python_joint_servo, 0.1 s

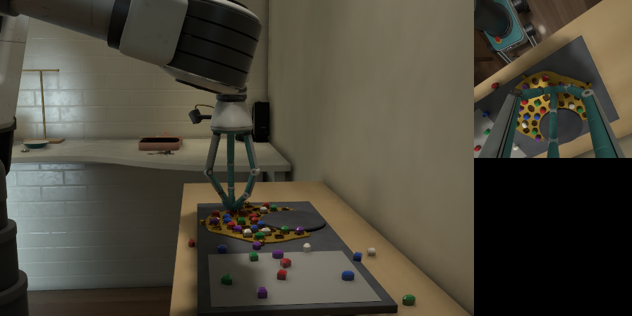R joints 76 -2 -93 104 73 -92 69, 399 209 39, 0 0 -100, 80 60 0, 0, tips 0 -4 199, 5 4 200, -5 4 200. Torso joints 336. Base. Camera 468 -741 301, -6 98 -17, 100 6 0
arm.servo_j([1.320, -0.028, -1.627, 1.816, 1.267, -1.597, 1.207])
arm.gripper.move(0.000)
arm.move_thumb(0.000, -0.004, 0.199)
arm.move_index(0.005, 0.004, 0.200)
arm.move_middle(-0.005, 0.004, 0.200)
torso.move(0.336)
base.move(0.000, 0.000, 0.000)

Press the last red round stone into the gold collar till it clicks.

arm.servo_j([1.299, -0.027, -1.650, 1.802, 1.243, -1.579, 1.199])
arm.move_thumb(0.000, 0.003, 0.197)
arm.move_index(-0.005, -0.002, 0.197)
arm.move_middle(0.005, -0.002, 0.196)
